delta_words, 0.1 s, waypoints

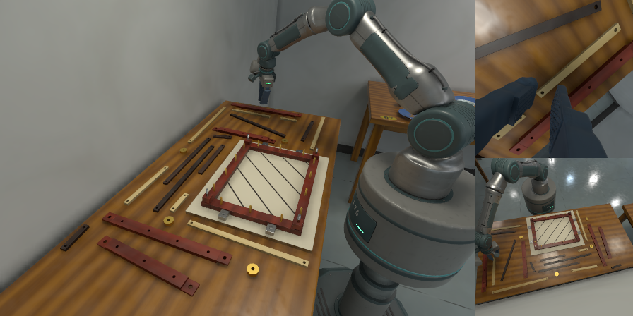R 127 468 1214, -3 97 26, -17 -26 95, 22. Base. Camera 576, 1 56 83, 100 -2 0

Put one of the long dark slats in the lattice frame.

R left 4 down 25 away 29 cw 24 tipright 1 B500500500
